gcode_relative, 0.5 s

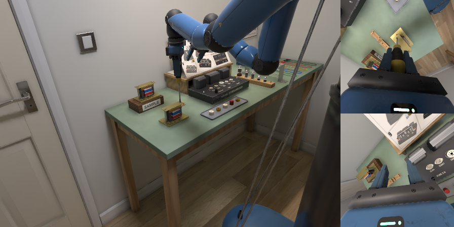R 448 -476 236, 45 -32 -83, -84 -45 -28, 50. L 476 -250 233, 0 0 -100, -6 100 0, 30. Base. Camera 211 691 538, 28 -84 -47, -96 -28 -7

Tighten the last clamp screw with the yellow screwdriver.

T2 G91 G1 X0.5 Y-2.3 Z-0.1 A0.4 B0.0 C-62.6 S0.0
